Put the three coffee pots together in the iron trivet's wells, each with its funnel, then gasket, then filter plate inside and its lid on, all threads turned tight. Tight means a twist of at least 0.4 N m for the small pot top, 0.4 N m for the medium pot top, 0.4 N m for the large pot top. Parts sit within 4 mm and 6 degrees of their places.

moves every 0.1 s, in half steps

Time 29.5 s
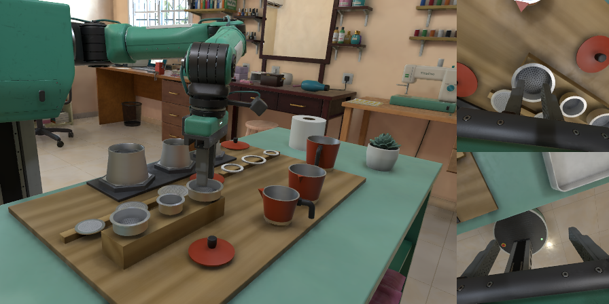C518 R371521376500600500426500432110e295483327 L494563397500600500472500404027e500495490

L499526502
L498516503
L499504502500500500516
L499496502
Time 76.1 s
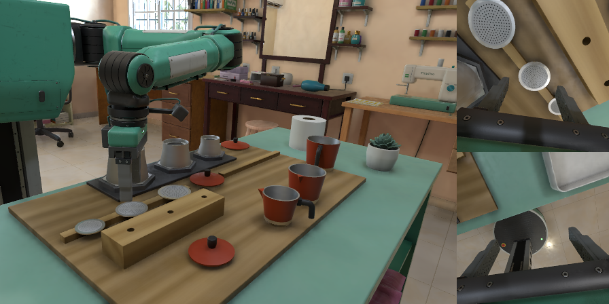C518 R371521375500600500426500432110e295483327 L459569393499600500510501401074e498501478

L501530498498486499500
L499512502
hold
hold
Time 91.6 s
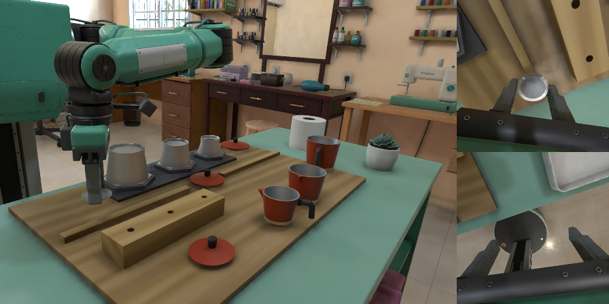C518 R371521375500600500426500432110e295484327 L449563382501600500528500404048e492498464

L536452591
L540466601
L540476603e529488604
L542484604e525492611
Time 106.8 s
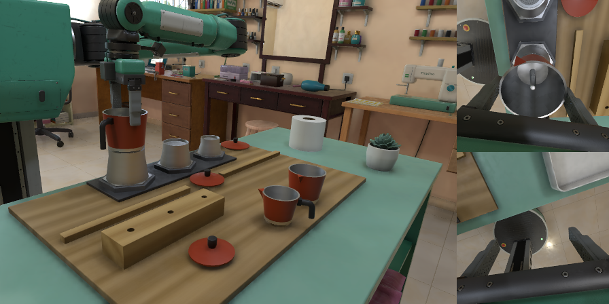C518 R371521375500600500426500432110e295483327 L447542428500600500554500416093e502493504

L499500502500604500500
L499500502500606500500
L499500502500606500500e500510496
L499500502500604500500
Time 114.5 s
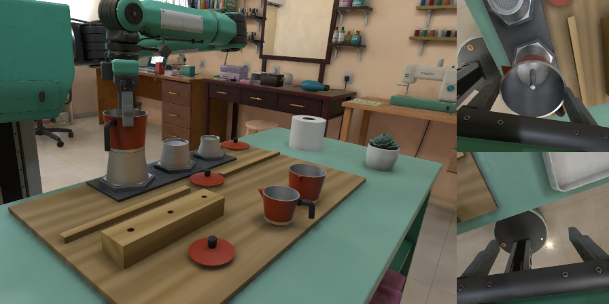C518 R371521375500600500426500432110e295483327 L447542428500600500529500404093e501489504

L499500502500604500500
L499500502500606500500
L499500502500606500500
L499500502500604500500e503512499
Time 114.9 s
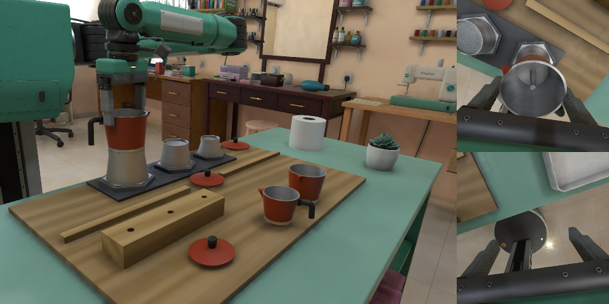C518 R371521375500600500426500432110e295483327 L447542428500600500453500412093e501492504

L499500502500604500500
L499500502500606500500
L499500502500606500500e501508498
L499500502500604500500
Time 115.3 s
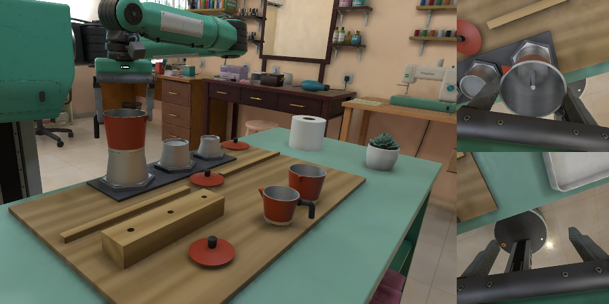C518 R371521376500600500426500432110e295483327 L447542428500600500405500470093e502494503

L499500502500604500500
L499500502500606500500
L499500502500598500500e501508498
L499500502500562500500
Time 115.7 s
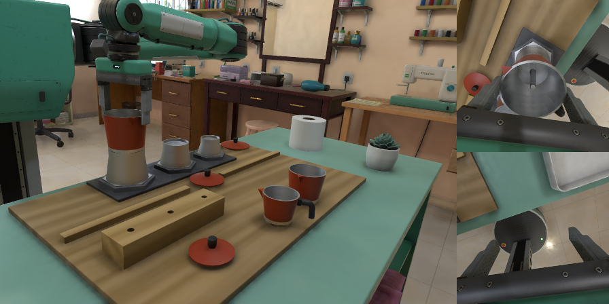C518 R371521376500600500426500432110e295483327 L447542428500600500409500541093e502496503

L499500502500522500500
hold
hold
L499500502500500500512
hold
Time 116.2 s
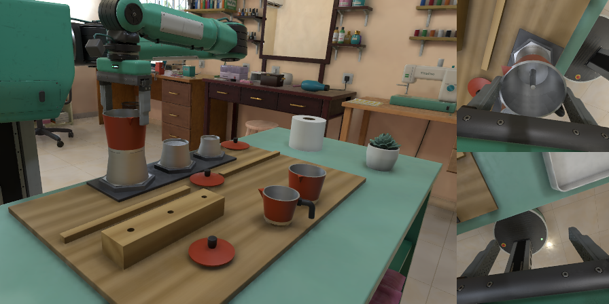C518 R371521376500600500426500432110e295483327 L447542428500600500410500544101e502496503

hold
hold
L498484503500476500500
L498462503500432500500
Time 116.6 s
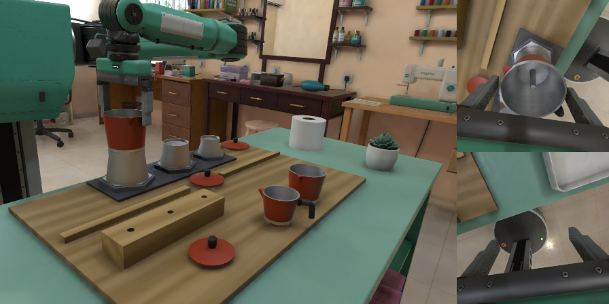C518 R371521375500600500426500432110e295484327 L447542428500600500408500538105e502496503

L499460502500402500500e497472501
L497478501500396500500e497474501
L497492501500400500500e499484502
L499498502500402500500e499490502
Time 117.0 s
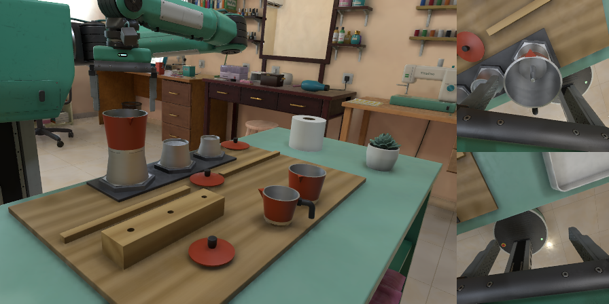C518 R371521376500600500426500432110e295483327 L447536428500600500406500467105e501490503

L499500502500400500500
L499500502500400500500e500488504
L499498502500400500500
L499498502500400500500
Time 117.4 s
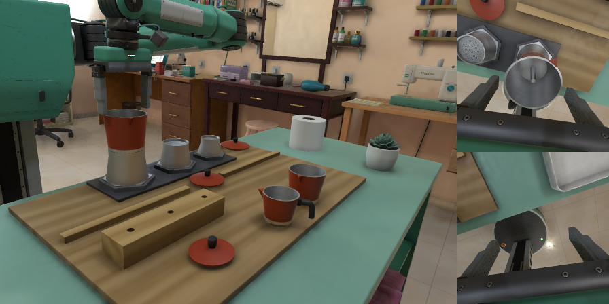C518 R371521376500600500426500432110e295483327 L447536428500600500452500412105e501488504

L499498502500402500500e498486503
L499498502500402500500
L499498502500400500500
L499498502500400500500e497486501
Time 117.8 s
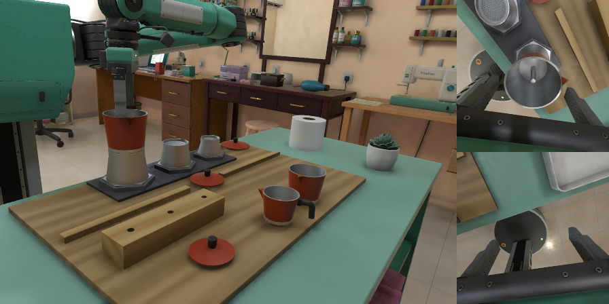C518 R371521376500600500426500432110e295484327 L447537428500600500523500403105e500485505

L499498502500400500500
L497498501500400500500
L497510501498416499500e499492502
L499530502498444499500e500502500
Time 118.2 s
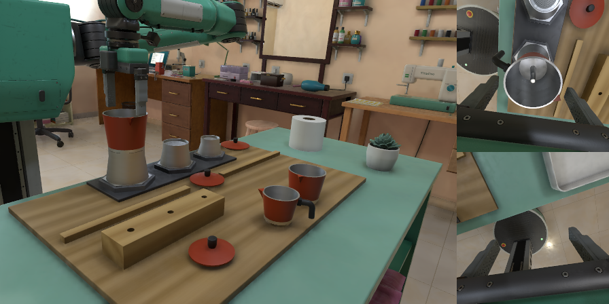C518 R371521376500600500426500432110e295483327 L447537428500600500580500440105e500482505

L499534502500470500500
L499522502
L499508502500498500479
hold
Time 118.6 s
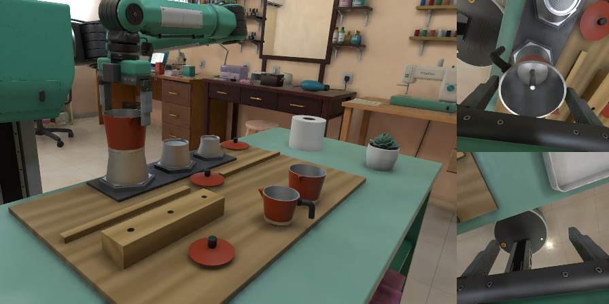C518 R371521375500600500426500432110e295483327 L447543428500600500588500452105e500484505

hold
hold
hold
hold
L499498502500544500500
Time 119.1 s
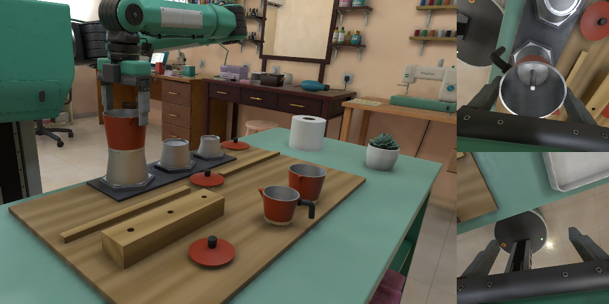C518 R371521375500600500426500432110e295483327 L447543428500600500586500449093e500484505

L499498502500588500500
L499498502500604500500e504514500
L499498502500604500500
L499498502500606500500e503510499
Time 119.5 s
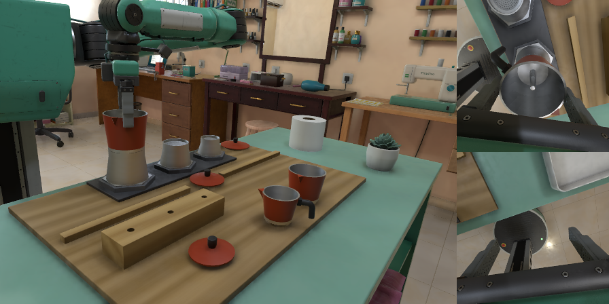C518 R371521375500600500426500432110e295483327 L447543428500600500529500404093e501487504

L499498502500466500500
hold
hold
hold
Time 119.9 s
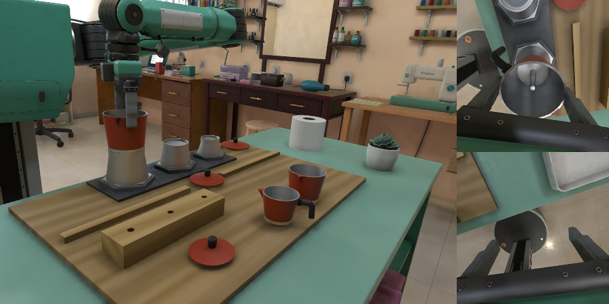C518 R371521376500600500426500432110e295483327 L447543428500600500549500413093e501486504

hold
L499498502500518500500
L499498502500534500500
L498498503500528500500
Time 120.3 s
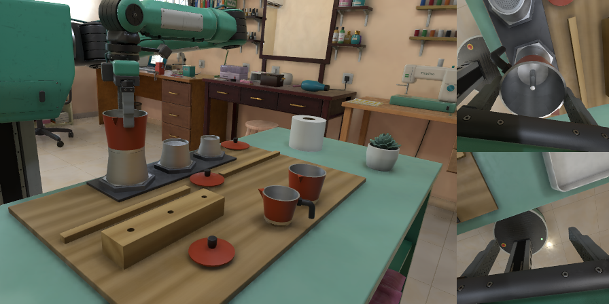C518 R371521375500600500426500432110e295484327 L447543428500600500537500407093e501487504

hold
L499498502500508500500
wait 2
L499498502500496500500
L499498502500486500500
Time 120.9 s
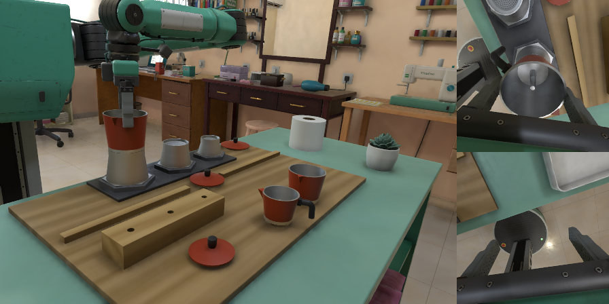C518 R371521376500600500426500432110e295483327 L447543428500600500537500407093e501487504

L498498503500486500500
L498498503
L496498502500498500500
hold
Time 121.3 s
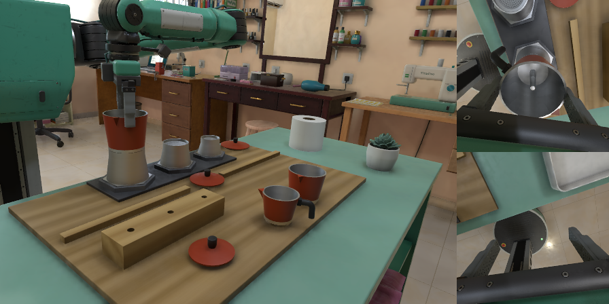C518 R371521376500600500426500432110e295483327 L447543428500600500543500410093e501487504

hold
L499498502500500500512
hold
hold
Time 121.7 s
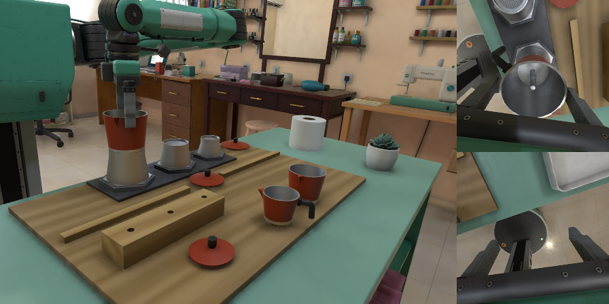C518 R371521376500600500426500432110e295483327 L447543428500600500543500410105e501487504

hold
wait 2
L499476502
L502454501500498500500e495474502
L517454494500488500500
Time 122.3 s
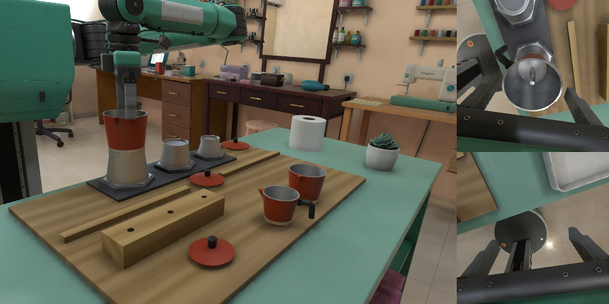C518 R371521376500600500426500432110e295483327 L448537428500600500544500410105e500484505

L538470485500476500500
L567490476500460500500
L587504471500450500483
L596512469500444500500
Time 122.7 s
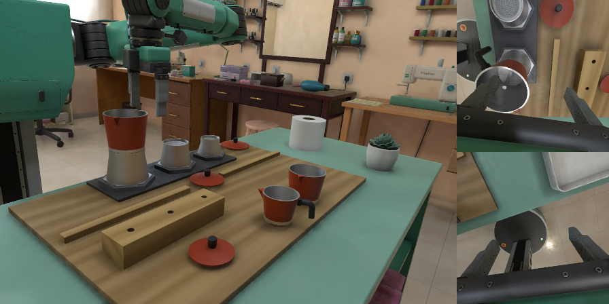C518 R371521375500600500426500432110e295483327 L463535422500600501570501428092e500484507

L595514466498444499500e502508501
L595516466499444497500e501506494
L595516466499444497500e501506487
L596516465498444499500e501508482
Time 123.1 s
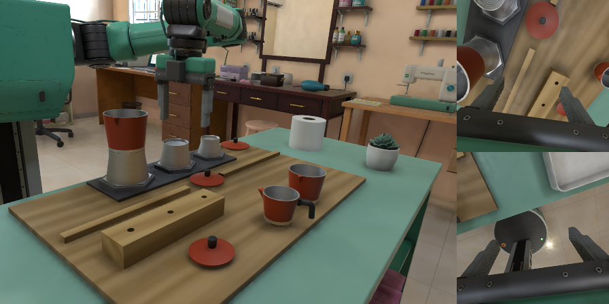C518 R371521376500600500426500432110e295483327 L484539415500600500593500463088e501486507

L596514465498444499500
L595514466500442500500
L593516465501442498500
L593518465499444497500
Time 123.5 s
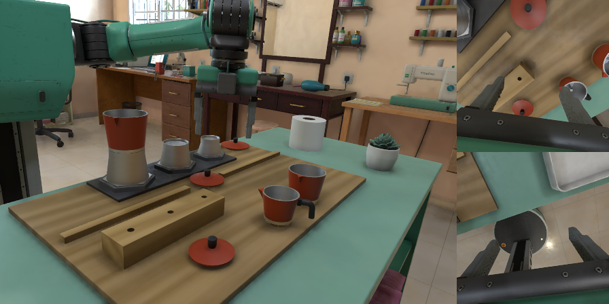C518 R371521376500600500426500432110e295483327 L504543407499600501600501504088e501488501

L594522464499444497500
L593528465499444497500
L588536467499444497500
L579548471498442499500e493518443
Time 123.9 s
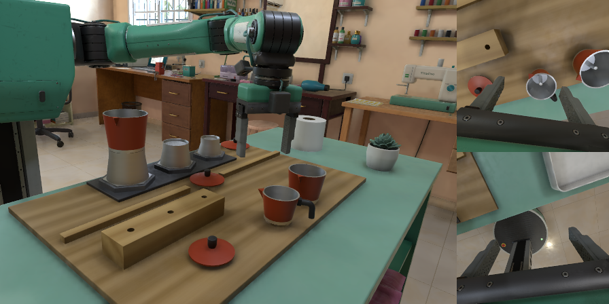C518 R371521376500600500426500432110e295483327 L524549400499600501590500544088e500491491

L565558475498444499500e492524449
L541554484499456497500
L517546494499468497500
L505524498499482497500
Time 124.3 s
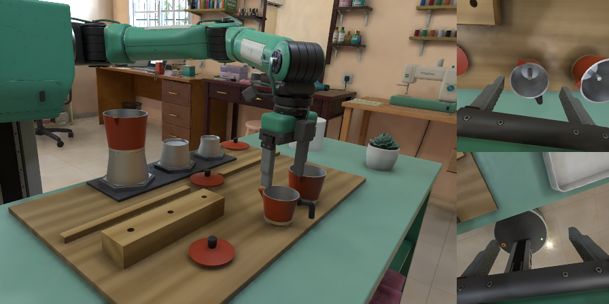C518 R371521375500600500426500432110e295483327 L532560397500600500572500569088e499496484

L500506500
hold
hold
L497498501
hold
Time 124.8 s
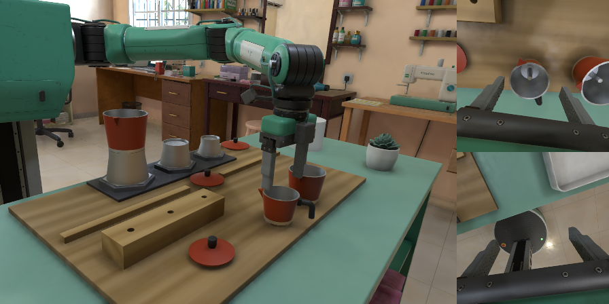C518 R371521376500600500426500432110e295483327 L532561396500600500572500570088e499496484

L497500501
L496512495
L494526490
L495540493
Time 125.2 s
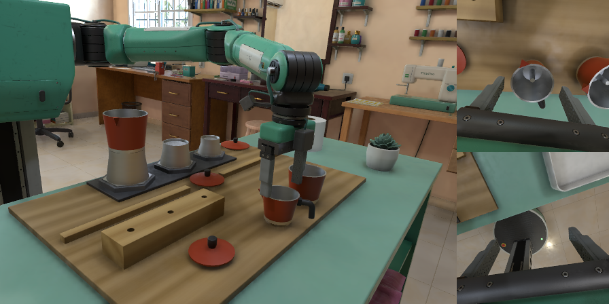C518 R371521376500600500426500432110e295483327 L531565395500600500572500570088e499498483

L498544499
L499530502
L498510503
hold
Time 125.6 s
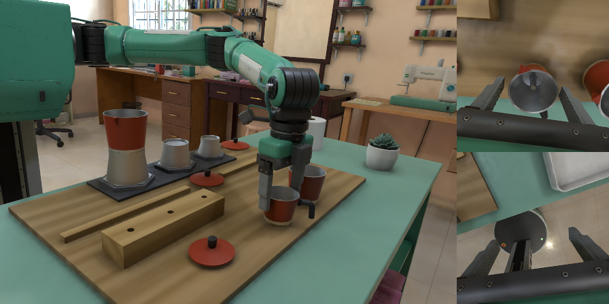C518 R371521376500600500426500432110e295483327 L531570395500600500572500570088e499501482

hold
L499498502500500500472
hold
hold
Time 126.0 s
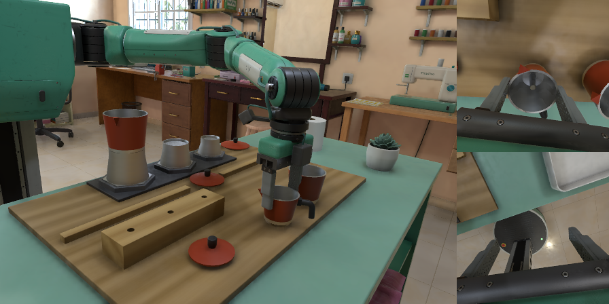C518 R371521376500600500426500432110e295483327 L531570395500600500572500570070e499501482

L497498501
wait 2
L499488502
L499476502500498500500
L496460507500486500500
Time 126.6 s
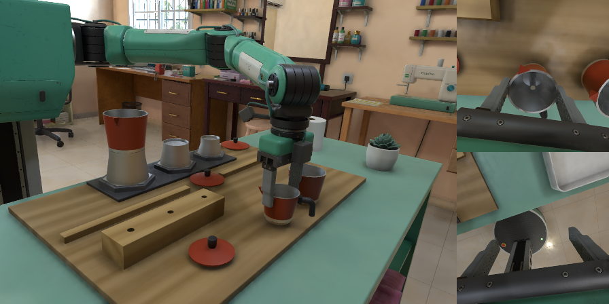C518 R371521375500600500426500432110e295483327 L531568395500600500571500570070e499500482

L491446516500472500500
L481434538500454500500
L469430563499438502500
L462442584499432502500
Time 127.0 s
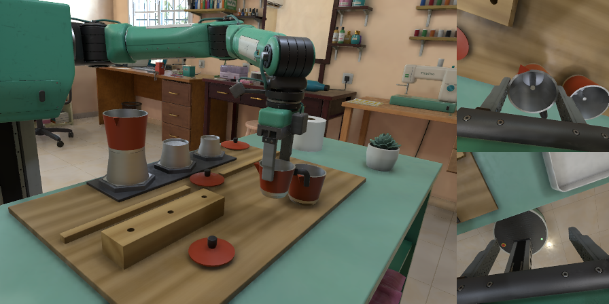C518 R371521375500600500426500432110e295483327 L527556402500600500546500589070e500493492

L455456596500432500500
L452470601502432501500e501480599
L451478603501432503500
L451484603501432503500
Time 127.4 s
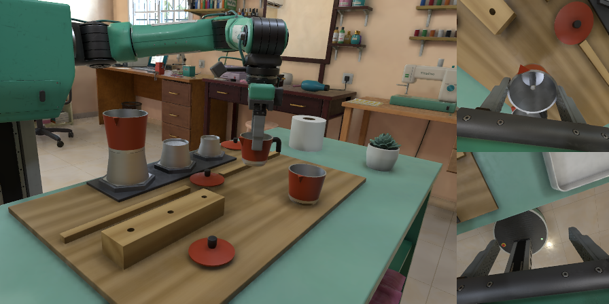C518 R371521376500600500426500432110e295483327 L518549423500600499497501600070e501489515

L450490605502430501500
L450494605502430501500
L450496605502432501500
L451494603500432500500
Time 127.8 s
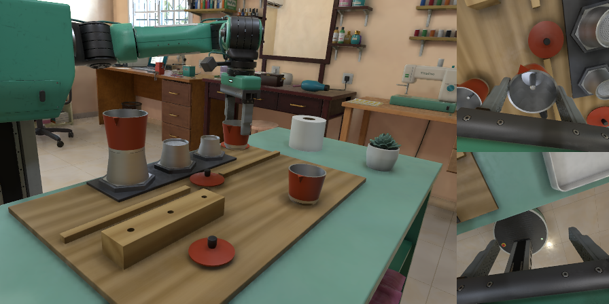C518 R371521376500600500426500432110e295483327 L508547445500600500449500586070e497492538

L449496602499432502500
L448496604501432503500
L450496605502432501500
L451498603502430501500
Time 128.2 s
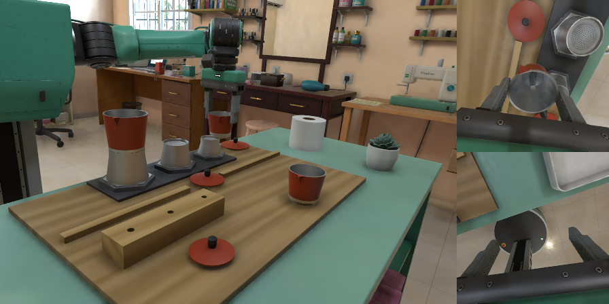C518 R372521376500600500426500432110e295483327 L498547467501600499414501551070e488498560

L452502597502432501500
L463512573501446503500
L475520548501462503500
L487514523502478501500
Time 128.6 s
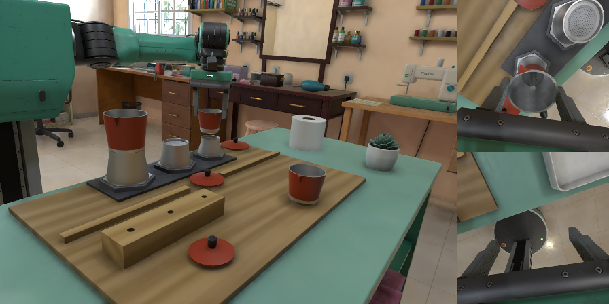C518 R371521376500600500426500432110e295483327 L491549482500600499401500513070e477505574

hold
hold
hold
hold
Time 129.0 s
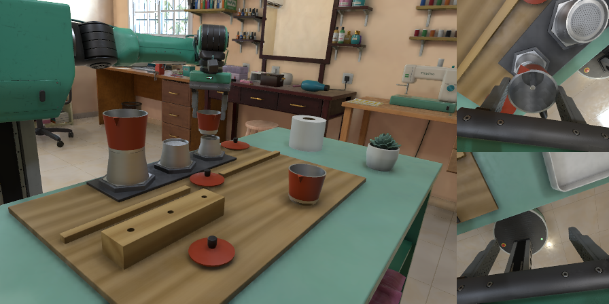C518 R372521376500600500426500432110e295483327 L490550483500600500400500509070e477505575

L504506505
L509516508
L508520507
L501516503
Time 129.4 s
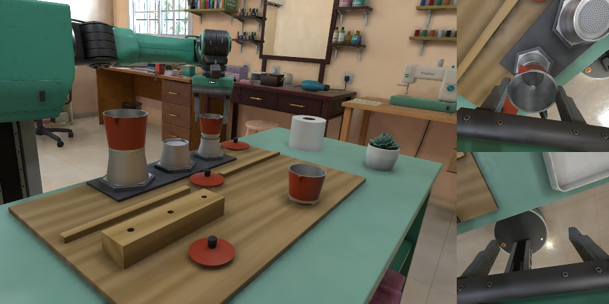C518 R372521376500600500426500432110e295483327 L492553484500600500400500509070e476506576

L497510501
L498504499
hold
hold
hold
